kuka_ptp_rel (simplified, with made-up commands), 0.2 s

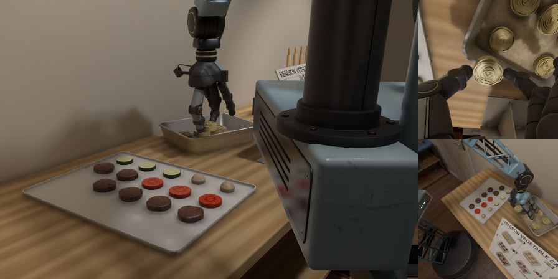R joints -26 51 -5 88 3 40 50, 759 289 103, 3 -2 -100, 88 -48 4, 52, tips 0 -39 176, 30 112 167, 0 37 178, -30 112 167. Torso joints 643. Camera -340 304 398, 95 -2 -31, -2 -100 2

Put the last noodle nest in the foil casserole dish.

PTP_REL {A1 3.95, A2 2.73, A3 2.25, A4 -6.33, A5 -2.04, A6 3.06, A7 -6.41}
GRIP(37.3)
